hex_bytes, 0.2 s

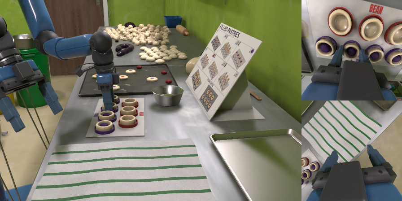R -253 285 635, 48 82 -30, -53 0 -85, 94. L -154 427 1048, 7 100 0, 1 0 -100, 50. Base. Camera 456, -1 37 93, 100 1 0

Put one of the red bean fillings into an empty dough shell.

8008008008008008000008048017FA800800800539800800800
